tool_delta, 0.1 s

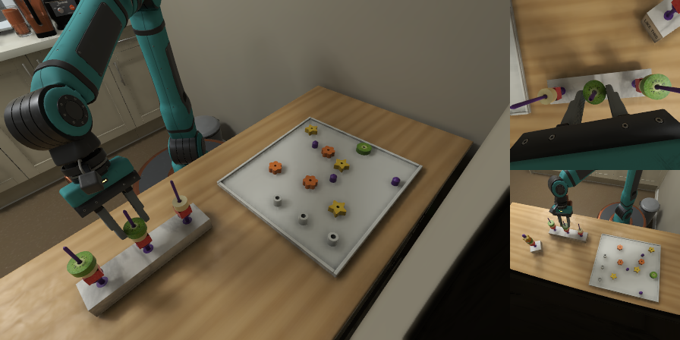R -263 416 295, 26 94 -22, -64 0 -77, 39. Camera 540, -4 70 72, 100 6 0

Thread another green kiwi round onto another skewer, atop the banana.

R499500501500500500498
